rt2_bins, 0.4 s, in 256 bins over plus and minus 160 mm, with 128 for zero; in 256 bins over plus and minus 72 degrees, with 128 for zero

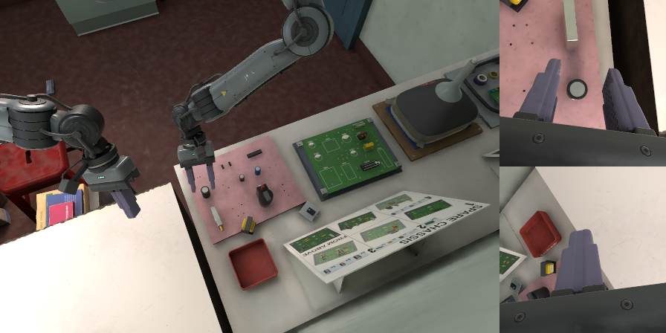R 358 -274 274, 59 -6 -80, -56 -75 -36, 0. L 314 -97 94, 59 -25 -77, -38 -92 0, 44. Base. Camera 697 -187 970, -37 24 -90, 55 84 0

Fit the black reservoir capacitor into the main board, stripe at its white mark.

0 128 128 128 128 128 128 254 128 127 115 128 128 128 134 128 128 128
